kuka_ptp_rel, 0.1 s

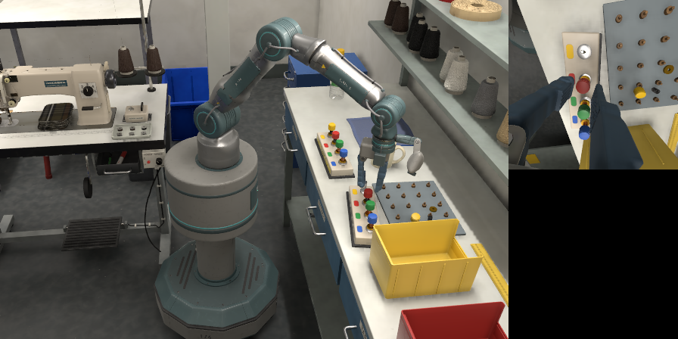R joints 28 31 85 0 64 76, 560 -278 108, -1 0 -100, 97 -23 -1, 32. Torso joints 14. Camera 357 -1580 1025, -10 82 -56, 99 12 0

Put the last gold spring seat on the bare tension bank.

PTP_REL {A1 -0.18, A2 1.55, A3 -2.74, A4 1.27, A5 1.43, A6 3.15}
